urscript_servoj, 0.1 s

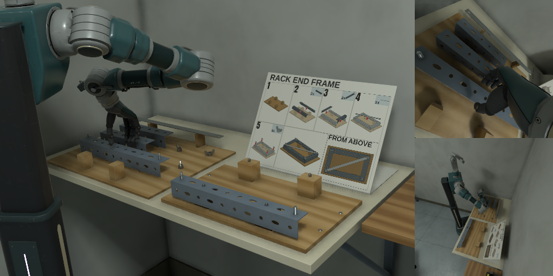R joints 55 41 -90 125 -147 98 -66, 388 -76 76, -19 10 -98, 84 -49 -21, 53, tips 15 13 125, 21 80 126, 5 81 125, -12 81 122, -27 83 109. Torso joints 805. Base. Camera -1122 -646 633, 92 17 -34, 15 -99 -7
servoj([0.9662, 0.7082, -1.5684, 2.1780, -2.5633, 1.7066, -1.1435])
rq_move(115)
set_thumb([0.015, 0.013, 0.125])
set_index([0.021, 0.080, 0.126])
set_middle([0.005, 0.081, 0.125])
set_ring([-0.012, 0.081, 0.122])
set_little([-0.027, 0.083, 0.109])
set_torso([0.805])
set_base([0.000, 0.000, 0.0000])

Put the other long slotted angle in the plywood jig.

servoj([0.9412, 0.7036, -1.5965, 2.1563, -2.6114, 1.6846, -1.1321])
set_thumb([0.015, 0.012, 0.125])
set_ring([-0.012, 0.080, 0.121])
set_base([0.000, 0.000, -0.0003])
